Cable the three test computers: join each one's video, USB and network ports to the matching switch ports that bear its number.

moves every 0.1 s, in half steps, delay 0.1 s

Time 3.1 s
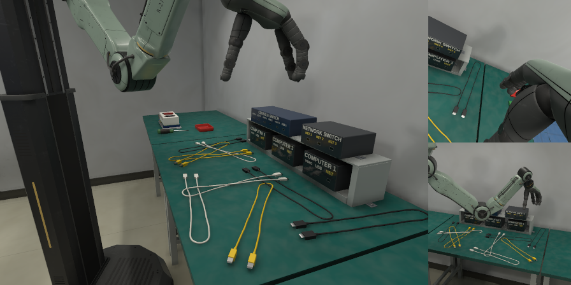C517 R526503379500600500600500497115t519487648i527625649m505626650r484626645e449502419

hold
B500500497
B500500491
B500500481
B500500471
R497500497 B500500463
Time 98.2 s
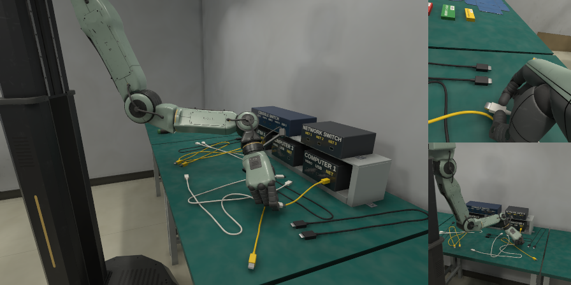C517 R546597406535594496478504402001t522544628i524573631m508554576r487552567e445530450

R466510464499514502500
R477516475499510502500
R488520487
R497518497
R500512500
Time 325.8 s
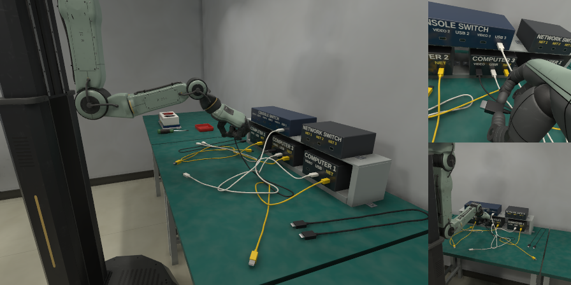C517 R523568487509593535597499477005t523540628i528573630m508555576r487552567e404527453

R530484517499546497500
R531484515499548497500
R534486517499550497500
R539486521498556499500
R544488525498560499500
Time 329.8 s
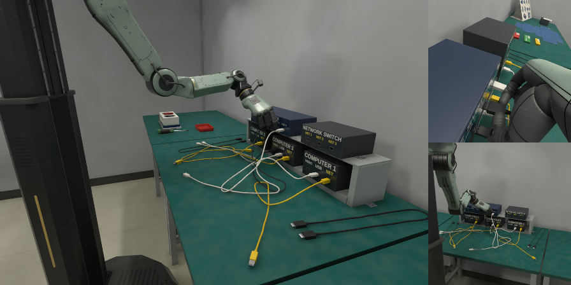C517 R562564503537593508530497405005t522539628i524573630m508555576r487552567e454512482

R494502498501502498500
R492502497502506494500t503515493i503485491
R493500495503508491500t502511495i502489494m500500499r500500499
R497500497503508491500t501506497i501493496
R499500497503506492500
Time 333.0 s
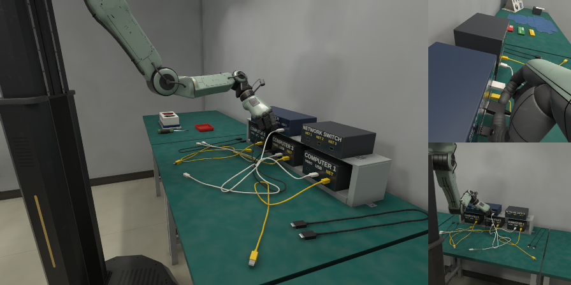C517 R562565503541590511520502402005t522539628i525573630m508555576r487552567e455512482

R516498508
R517496511501502498500
R517496511
R518500509501500498500
R516500508501500498500
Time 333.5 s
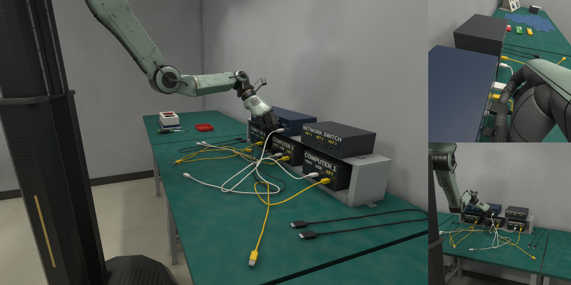C517 R564565504543590510517502402005t519540628i525573630m508555576r487552567e457510483

R516496508503502499500
hold
R518498509t507525486i505475485
R518498509500498500500
hold
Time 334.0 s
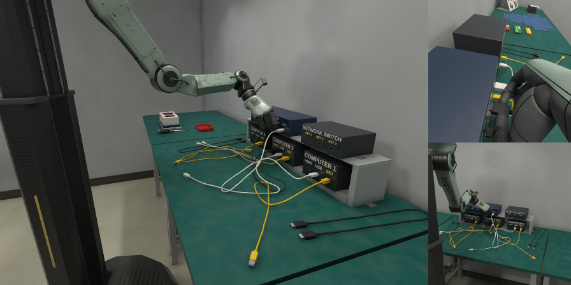C517 R565565504544590509515503401004t518541627i524573631m508555576r487552567e458509484

hold
R514500507504498499500
R515500506
R518502504506498500500
hold
R519502507504498499500
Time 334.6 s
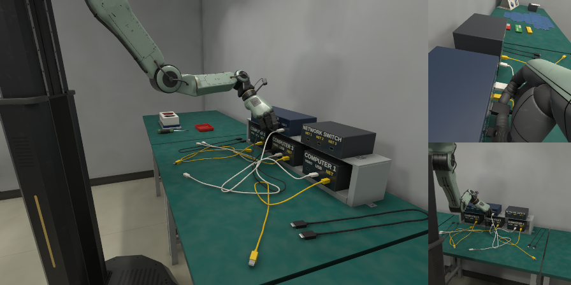C517 R565565504544589511516504401004t517541627i524573631m508555576r487552567e458510483

R521502508
R523502508
R524502511503500499500
R524500509
R523500508
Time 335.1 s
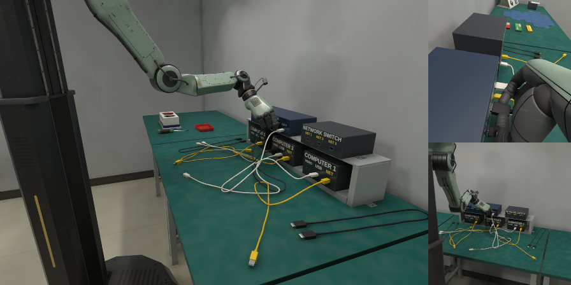C517 R566565504545589511514505401004t517541627i524573631m508555576r487552567e459509484

hold
hold
hold
R511500504500496500500t505513494i503486493
R502500501496496499500t501500500i500499500
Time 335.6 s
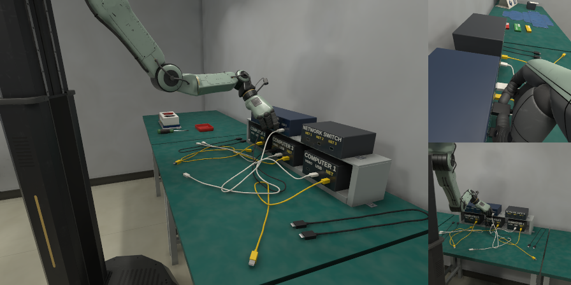C517 R566565504545589511514505401004t516541627i524573631m508555576r487552567e459509484

R500500500490496498500t500499500i500501500
R498500499487494500500t500499500
R498500499492496499500i500501500
Rt500499500i500501500
Rt500496500i499503499
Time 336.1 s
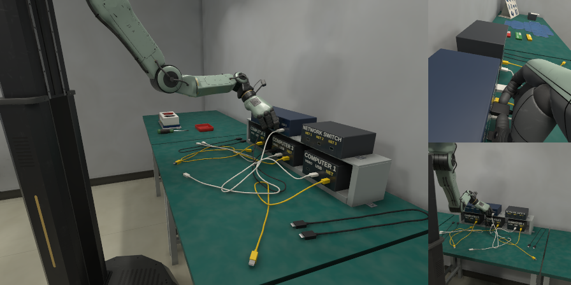C517 R566565504546589505517497402006t516539627i524575631m508555576r487552567e458510484

Ri499504499
Rt500498500
Ri499504500
R499498497t501498500i499506500m500499503r500499502
R489482496t504497501i499506501m500498508r500497507
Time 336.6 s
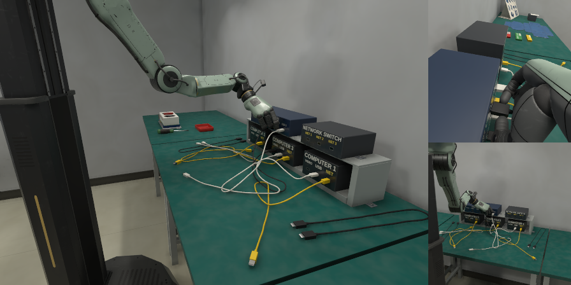C517 R565564504546589505517497402011t516536627i523578630m508555576r487552567e458510484

R477462494t504497501i499505501m500498509r500497508
R462448488500498500500t504498501i500500501m500499508r500498508
R451444482500494500500i500498500m500500505r500499505
R454452479502484501500m500500503r500500503
R466474477501462503500m500500502r500500502
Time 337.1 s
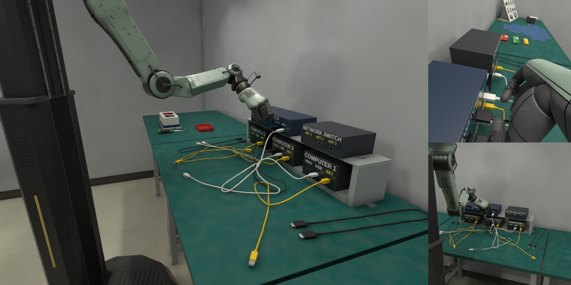C517 R558554501546589506519497402016t521532628i523583631m508552587r487548578e450515480

R477490475499442502500i500499500
R486498476499436502500
R489502479499436502500
R490506481499440502500
R491506484500444500500
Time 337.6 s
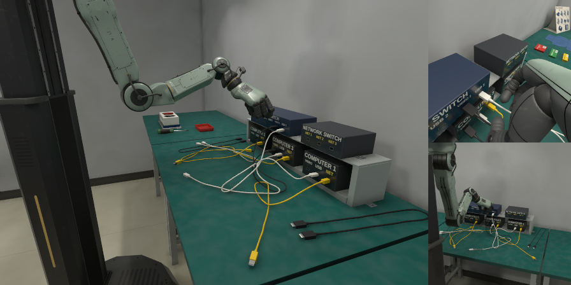C517 R551550495534590527565498424015t522532628i523581631m508552589r487548580e433523465

R493506485500446500500
R494508483499448502500
R494508483499448502500
R493508485499448502500
R493508485499446502500
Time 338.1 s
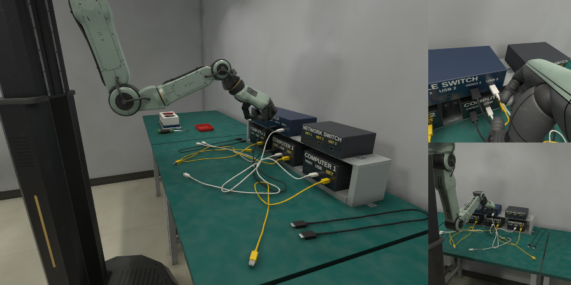C517 R548552492515591540594499466015t522532628i523581631m508552589r487548580e428525458

R493508485497446501500
R493508485497446501500
R493508485497442501500
R491510484497438501500
R492512482497434501500
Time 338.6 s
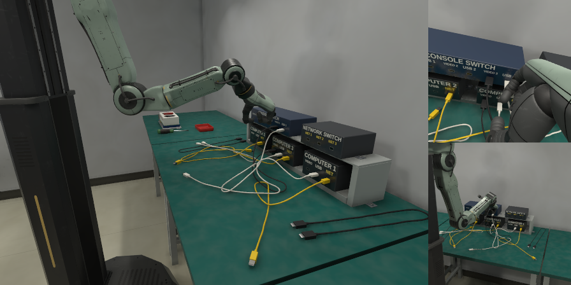C517 R545555488493592540598500518015t522532628i523581631m508552589r487548580e436523454

R492512482497428501500
R490514481496426501500
R488514481496424499500
R487514483496424499500
R489514483496424499500
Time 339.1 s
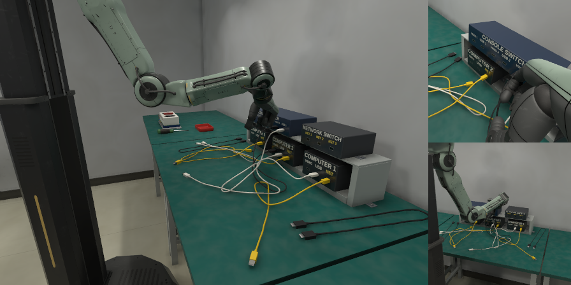C517 R541558482471593524564501577015t522532628i523581631m508552589r487548580e456515450

R487516483496424499500
R487518484496426499500
R488516487496432499500
R490514488496442499500
R493512491498456499500
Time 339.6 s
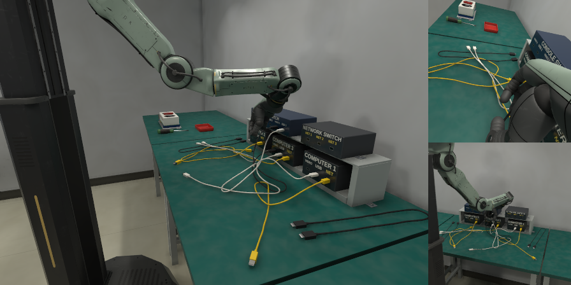C517 R537563476465594498499502600015t522532628i523581631m508552589r487548580e477502451

R494508493499468497500
R495504496499482497500
hold
hold
hold
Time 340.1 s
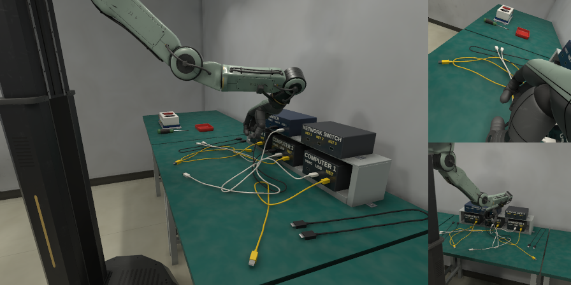C517 R535565474468594488474503596015t522532628i523581631m508552589r487548580e482497453

B500500496
B500500488
R501500498 B500500477
B500500467
B500500458
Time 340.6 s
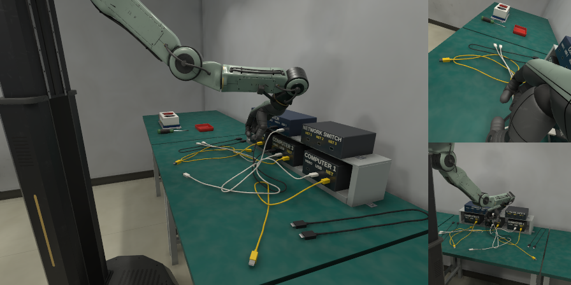C517 R536565467468594489479504598015t522532628i523581631m508552589r487548580e482497450

R499500497 B500500451
R499500497 B500500445
B500500441
B500500439
B500500439
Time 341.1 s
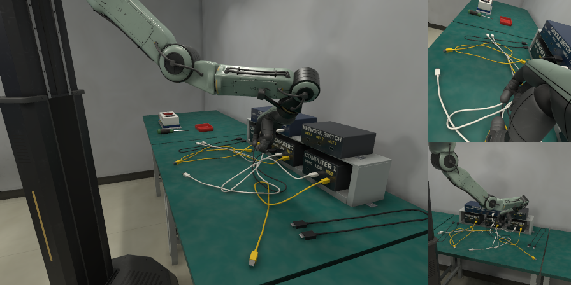C517 R536565436466594497499503600015t522532628i523581631m508552589r487548580e480497432

B500500440
B500500444
B500500450
B500500457
B500500465
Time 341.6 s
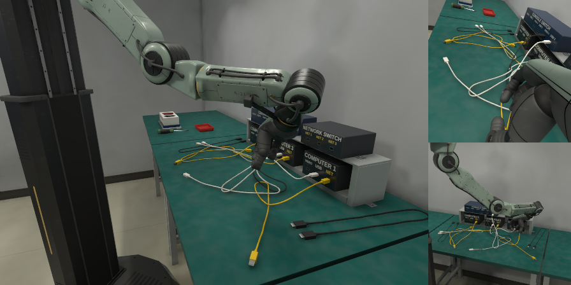C517 R529565405466594504521503598015t522532628i523581631m508552589r487548580e473497413

B500500475
R501500503 B500500485
B502500495
R501500503 B509500500
B520500501
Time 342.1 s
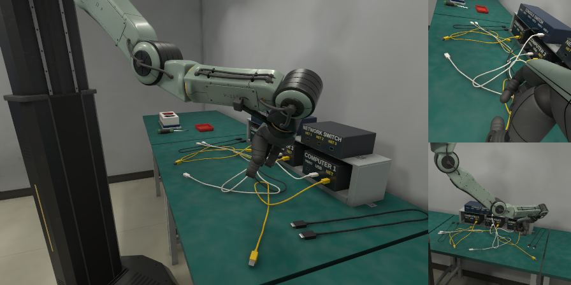C517 R526565396467594506527503596015t522532628i523581631m508552589r487548580e469497406

B532500500
B542500500
B549500500
B553500500
B553500500
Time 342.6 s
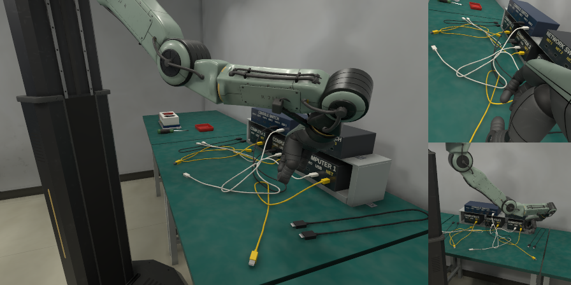C517 R546565387467594506527503596015t522532628i523581631m508552589r487548580e486497398

B550500501
B544500501
B536500500
B525500500
B513500500
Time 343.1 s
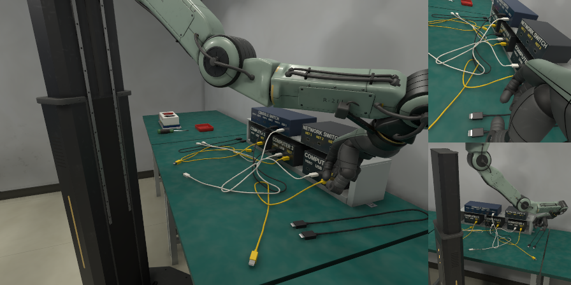C517 R568566376466594506527503596015t522532628i523581631m508552589r487548580e510497386

hold
hold
hold
hold
hold
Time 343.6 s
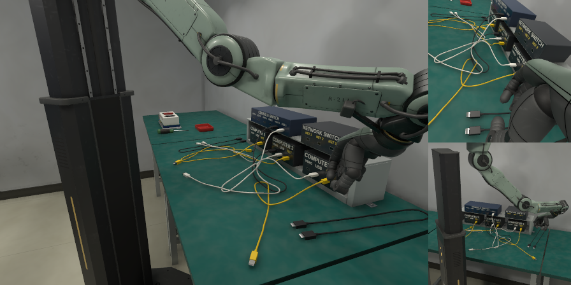C517 R569565376467594506527503596015t522532628i523581631m508552589r487548580e513497385

hold
hold
hold
R500504500
R500516500e500516500
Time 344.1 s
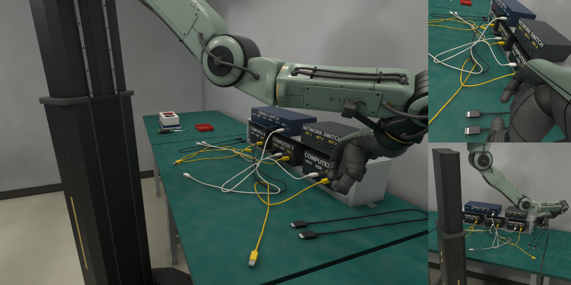C517 R569565376467594506527503596015t522532628i523581631m508552589r487548580e513497385

R500532500e500534500
R500544500e500542500
R500550500e503540499
R500546500e500540500
R500542500e500542500
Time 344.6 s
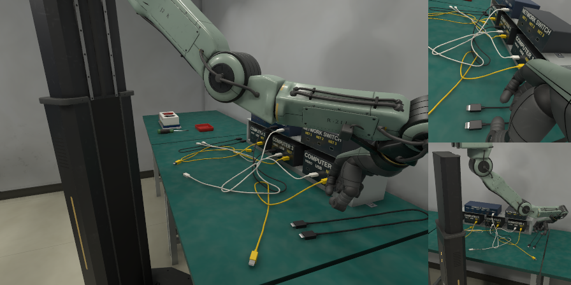C517 R569576376466594506527503596015t522532628i523581631m508552589r487548580e513505385

R500540500e500542500
R500540500e500540500
R500540500e500540500
R500538500e500540500
R500532500e497542501
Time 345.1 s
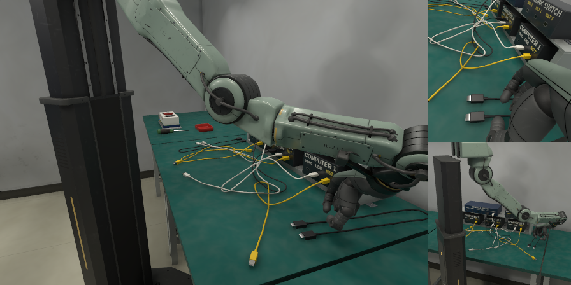C517 R569588376466594506527503596015t522532628i523581631m508552589r487548580e513516385

R500522500e497538501
Re497520501
hold
hold
hold
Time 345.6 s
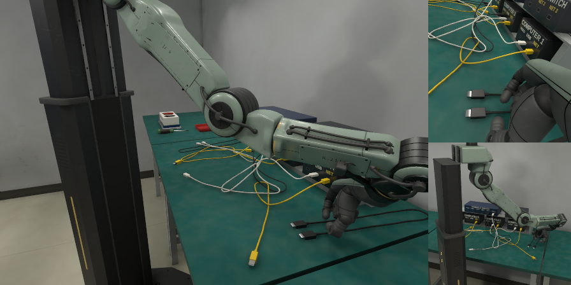C517 R569591376467594506527503596015t522532628i523581631m508552589r487548580e513523385

R492508504
R482516508502498501500
R472528513
R469534514503498499500
R474536512503498499500
